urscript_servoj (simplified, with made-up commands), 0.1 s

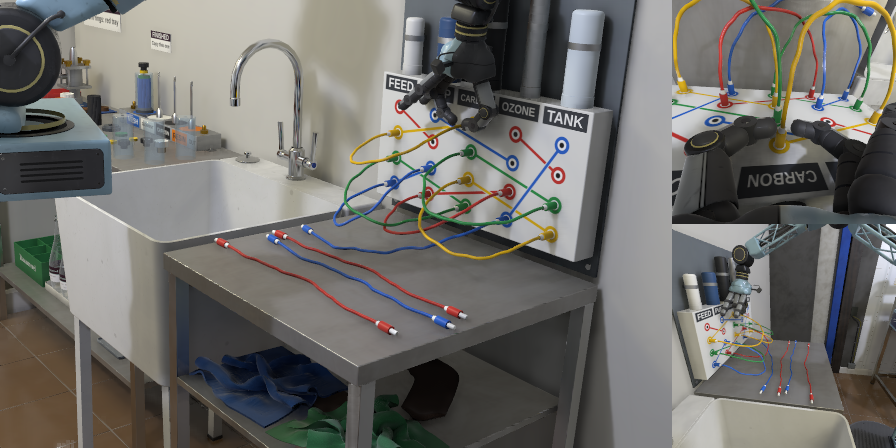R joints 7 50 23 72 -10 56 -96, 894 126 1111, 6 16 -98, -32 94 14, 16, tips 0 -21 158, 30 125 157, 0 19 160, -30 124 157. Torso joints 632. Base. Camera -33 -1335 1436, 40 87 -30, 91 -40 5
servoj([0.1296, 0.8682, 0.4057, 1.2585, -0.1818, 0.9769, -1.6714])
rq_move(228)
set_thumb([0.000, -0.021, 0.158])
set_index([0.030, 0.125, 0.157])
set_middle([0.000, 0.019, 0.160])
set_ring([-0.030, 0.124, 0.157])
set_torso([0.632])
set_base([0.000, 0.000, 0.0000])

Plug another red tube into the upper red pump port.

servoj([0.1453, 0.8299, 0.4122, 1.3073, -0.1755, 0.9680, -1.6727])
rq_move(229)
set_thumb([0.000, -0.021, 0.157])
set_middle([0.000, 0.018, 0.160])
set_base([0.000, 0.000, 0.0003])
